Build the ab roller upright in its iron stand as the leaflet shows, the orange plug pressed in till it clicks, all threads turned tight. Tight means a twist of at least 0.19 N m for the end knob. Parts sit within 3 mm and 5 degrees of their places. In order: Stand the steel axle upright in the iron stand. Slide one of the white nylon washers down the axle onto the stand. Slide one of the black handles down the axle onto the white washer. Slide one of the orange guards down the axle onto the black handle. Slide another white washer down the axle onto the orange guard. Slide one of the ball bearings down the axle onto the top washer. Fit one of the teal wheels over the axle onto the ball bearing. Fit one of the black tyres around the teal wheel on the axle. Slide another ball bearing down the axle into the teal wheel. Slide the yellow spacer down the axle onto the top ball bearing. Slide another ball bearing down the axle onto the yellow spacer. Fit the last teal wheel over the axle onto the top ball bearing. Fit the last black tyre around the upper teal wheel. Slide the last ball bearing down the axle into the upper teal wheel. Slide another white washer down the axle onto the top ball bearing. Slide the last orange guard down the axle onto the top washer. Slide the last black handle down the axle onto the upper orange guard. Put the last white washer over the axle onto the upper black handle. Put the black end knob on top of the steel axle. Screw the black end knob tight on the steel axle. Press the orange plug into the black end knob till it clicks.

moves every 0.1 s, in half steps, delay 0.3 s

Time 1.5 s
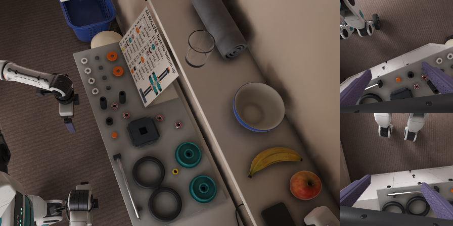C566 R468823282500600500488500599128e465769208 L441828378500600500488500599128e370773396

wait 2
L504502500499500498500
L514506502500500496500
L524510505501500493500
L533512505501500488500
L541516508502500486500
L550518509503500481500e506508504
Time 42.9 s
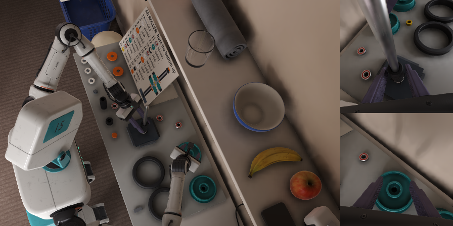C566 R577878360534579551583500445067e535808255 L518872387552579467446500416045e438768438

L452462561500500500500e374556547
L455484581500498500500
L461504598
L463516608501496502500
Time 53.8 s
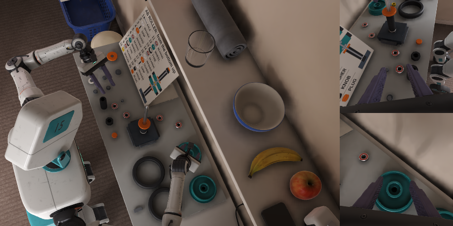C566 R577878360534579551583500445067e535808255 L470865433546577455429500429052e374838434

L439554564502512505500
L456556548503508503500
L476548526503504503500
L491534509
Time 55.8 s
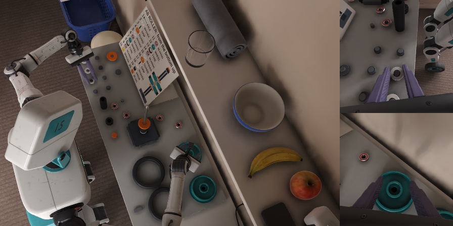C566 R577878360534579551583500445067e535808255 L450891454538579451421500438032e373840432

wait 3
L500486500
L502468499
L509448491500498500500
L520434480500496500500
L536428462500496500500
L551430447500494500500
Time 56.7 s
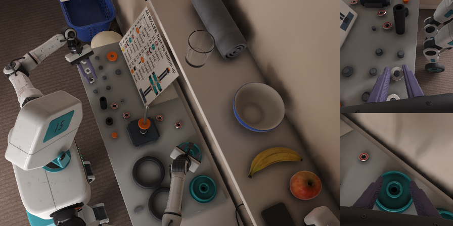C566 R577878360534579551583500445067e535808255 L450885453538579452422500438032e373839432

L559430441499492498500
L561428440497492499500
L559428441497490499500e518470525
L559428441499490498500
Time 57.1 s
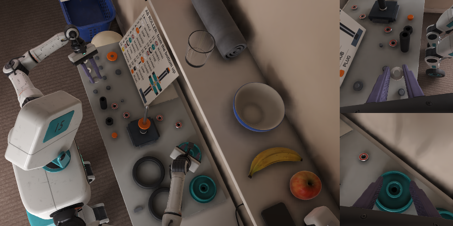C566 R577878360534579551583500445067e535808255 L461869443540580455425500434032e373837434

L561428440499492498500
L561430440499492498500
L559430441497490499500
L559428441497490497500
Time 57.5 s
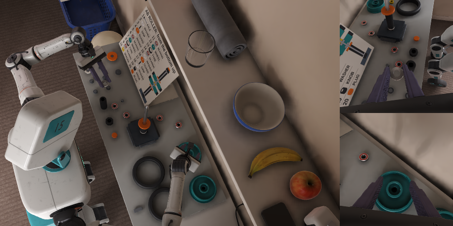C566 R577878360534579551583500445067e535808255 L474854430543580458430500429032e378829440

L562426442498492496500
L562428442499492498500
L562428442499492498500
L562426442498490496500e547384497
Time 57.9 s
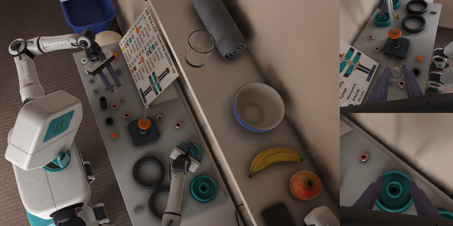C566 R577878360534579551583500445067e535808255 L488836415546580461435500424032e385809447

L562426442498490496500
L562428442499492498500
L562426442499492498500
L562428442498492496500
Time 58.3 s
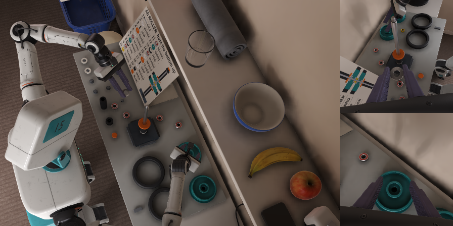C566 R577878360534579551583500445067e535808255 L500823404548580464440500420032e396782447

L559444445498492496500
L555464451499494498500
L544488465
L530506480
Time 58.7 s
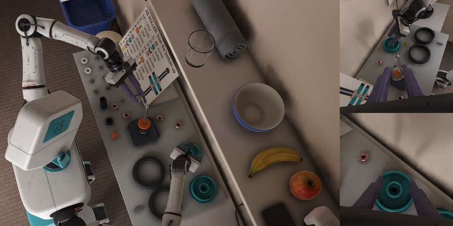C566 R577878360534579551583500445067e535808255 L513808391551579467445500417032e408762439

L514508492
L504504498
hold
hold
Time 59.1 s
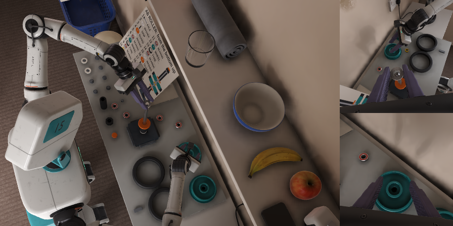C566 R577878360534579551583500445067e535808255 L520808386551579467446500416032e415757436

L503512501500498500500
L502524499e505510506
L502528499e506512508
L500528500
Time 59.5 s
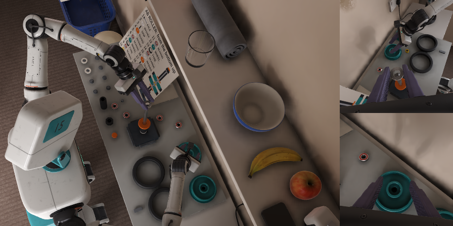C566 R577878360534579551583500445067e535808255 L520809386552579467446500416032e415757436

L500528500
L500524500
L500514500
hold
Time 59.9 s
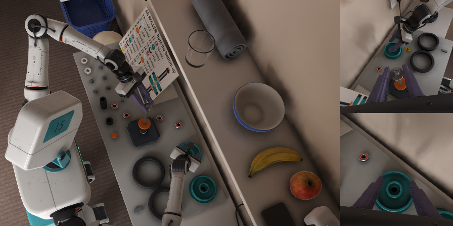C566 R577878360534579551583500445067e535808255 L520815386552579467447500415032e416759437

hold
L500514500
L500534500
L500564500
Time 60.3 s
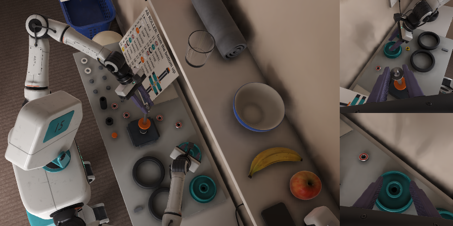C566 R577878360534579551583500445067e535808255 L520817386552579467447500415032e416759437

L501586502
L500598500
L500602500
L500600500
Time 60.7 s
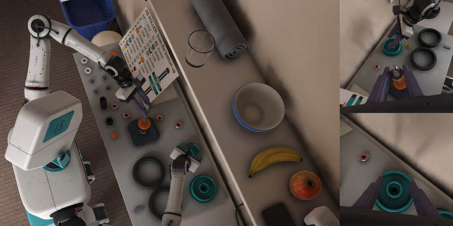C566 R577878360534579551583500445067e535808255 L520830386552579467447500415032e419761439

L500594500
L498578501
L500556500e531506497
L500536500
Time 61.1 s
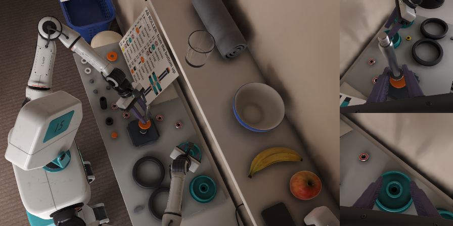C566 R577878360534579551583500445067e535808255 L520852386552579467446500416032e427763438

L500526500500500500513
L500514500
hold
hold
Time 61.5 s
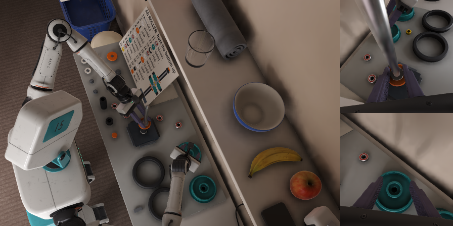C566 R576878360534579551583500445067e535808255 L520860385553578467446500416032e432764438

hold
hold
hold
hold
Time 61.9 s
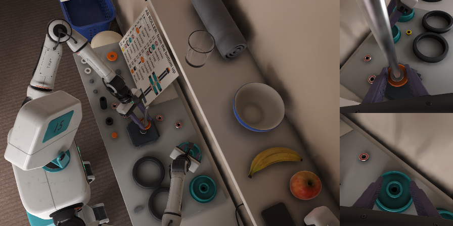C566 R576878360534579551583500445067e535808255 L521860385553578467446500416043e432764438

L488500508
L477484517
L467462530501498502500
L467448539500496500500
L491468554500490500500
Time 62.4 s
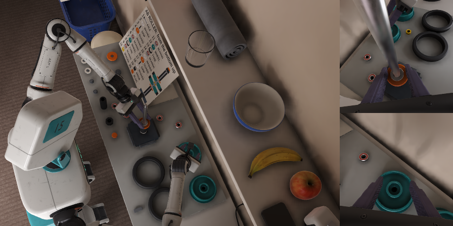C566 R577878360534579551583500445067e535808255 L517858388552579467447500415045e428765440

L522500569500482500500
L549536575502482505500
L563560568505484511500
L571576547505488511500
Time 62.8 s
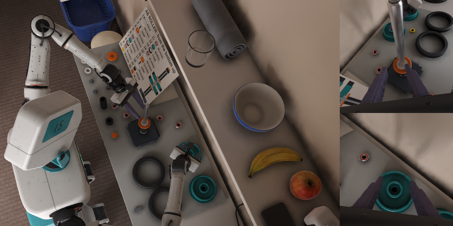C566 R576878360534579551583500445067e535808255 L516853399555578471453500412045e416769444

L574582524505492506500
L574582498500492496500
L569576478496490486500
L544560480497492488500e575506462
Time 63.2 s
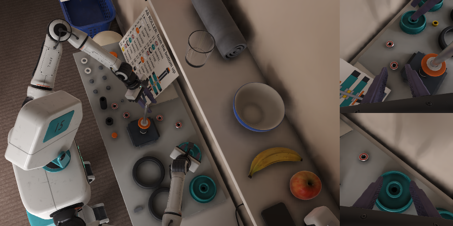C566 R577878360534579551583500445067e535808255 L531868410551583478461500408045e436772441

L519540489e541510479
L505520498498498496500e516508493
L501506502
hold
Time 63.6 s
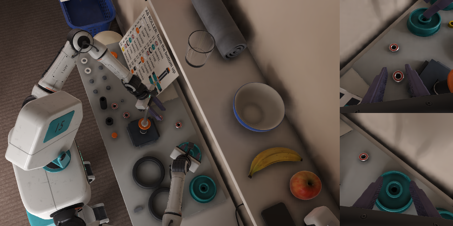C566 R577878360534579551583500445067e535808255 L541883406557579479466500406045e451776436

hold
hold
L500510500e504506500
L499520498e507514501
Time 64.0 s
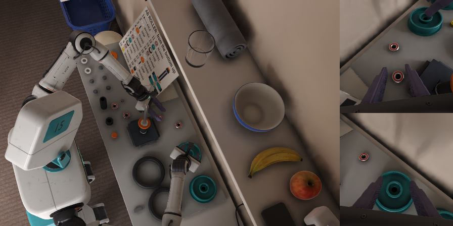C566 R577878360534579551583500445067e535808255 L541883406558579479467500406045e451776435

L500532500e506528508
L501538502e506540513
L499532503e507526506
L501518502502500499460e511508495
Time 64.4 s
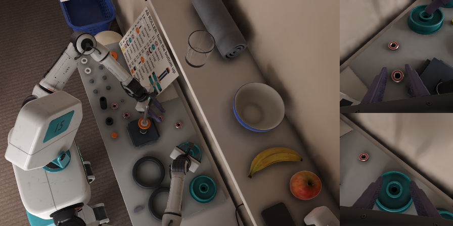C566 R577878360534579551583500445067e535808255 L541888406558579479466500406045e453779436

L497508499502500499460e508500494
L497502499500500500460e502500499
L498502501498500501460
L500502500500500500490
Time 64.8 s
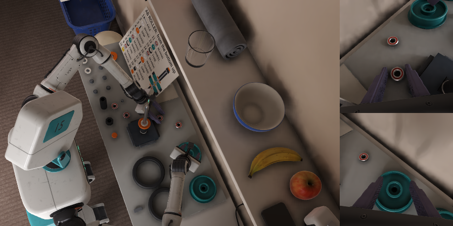C566 R577878360534579551583500445067e535808255 L541892406558579480466501406044e454782436

L500500500500500500490
L500500500500500500490
hold
hold
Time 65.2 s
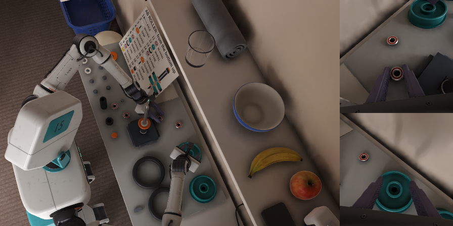C566 R577878360534579551583500445067e535808255 L541892406558579479466500406034e454783436

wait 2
L502486499e500488496
L502470499e495474494
L497454499e482470499
L494446501500502500500e459488521
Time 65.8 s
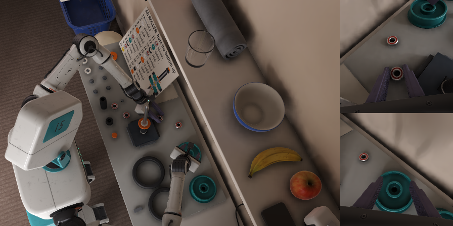C566 R577878360534579551583500445067e535808255 L541892406558579480466500406034e454782436

L487438501500506500500e442498532
L476418500500508500500e427490533
L465400500498510501500e415488531
L461392500498512501500e414492527
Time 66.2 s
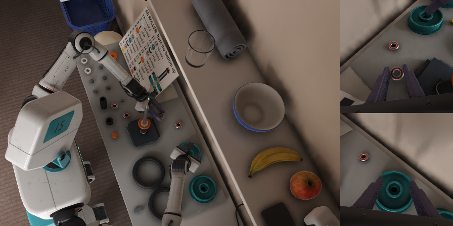C566 R577878360534579551583500445067e535808255 L540879407558579479465501406034e446778439

L460392498500512500500e419490519
L460394494501510502500e431490511
L460394489501510502500
L459394487500508500500
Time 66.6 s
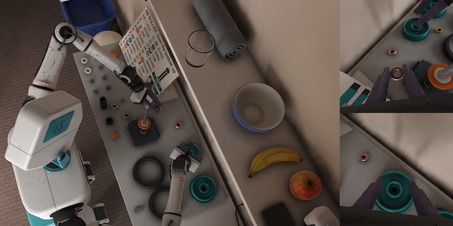C566 R577878360534579551583500445067e535808255 L533859407556579475459500409034e427775445

L460394483498508501500
L459394481501508502500
L462396478501508502500
L471400465500506500500e484478488
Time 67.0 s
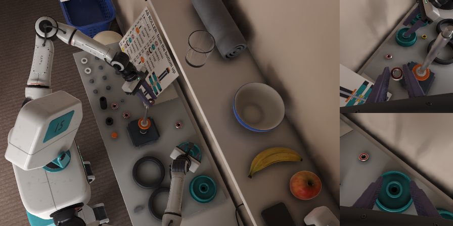C566 R577878360534579551583500445067e535808255 L524835404555578471453500412034e414772445

L483406453500504500500e501468482
L499426444500504500500
L510454443
L519486459500502500500
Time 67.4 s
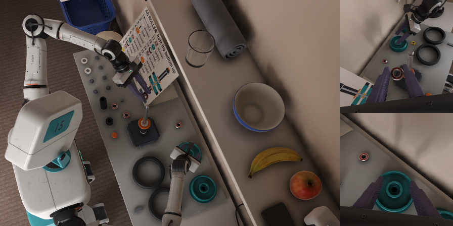C566 R576878360534579551583500445067e535808255 L516813397553579468448501415034e410767442

L522506475
L515510489
hold
hold
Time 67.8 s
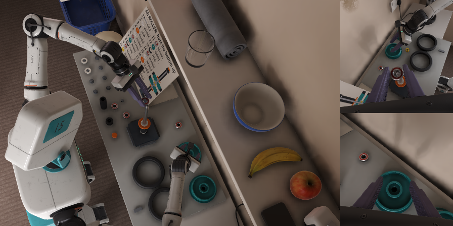C566 R577878360534579551583500445067e535808255 L518805387552579467446501416034e416760438

hold
L501510502
L500520500
L500526500
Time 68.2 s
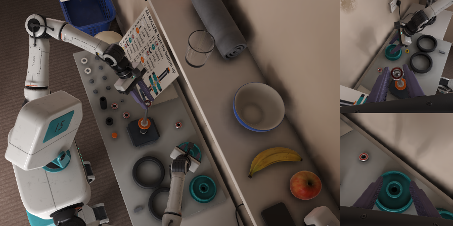C566 R577878360534579551583500445067e535808255 L520806386552579467446500416034e416760438

L500530500
L500536500
L501544502
L500564500
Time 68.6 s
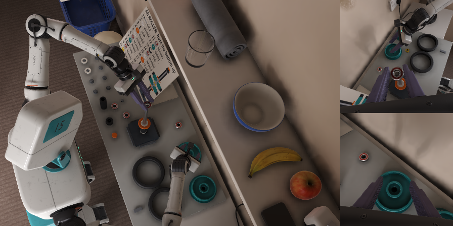C566 R577878360534579551583500445067e535808255 L520812386552579467446500416034e416761439

L500586500e511524515
L500598500
L498602501
L500600500
